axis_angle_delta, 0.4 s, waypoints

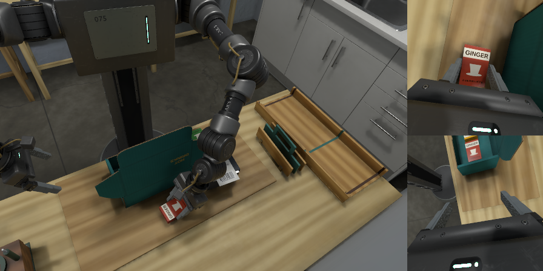R 481 -294 199, -8 51 -85, 99 15 0, 110. L 624 19 39, 0 -48 -88, -98 -18 9, 58. Base. Camera 971 -103 871, -55 30 -78, 37 92 9

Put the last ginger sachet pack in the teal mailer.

right position: -0.1 0.1 0.0; rotation: -0.96 -0.15 -0.22 0.3
left position: 0.0 2.0 6.7; rotation: -0.43 -0.38 0.82 0.2; gripper: 5.7
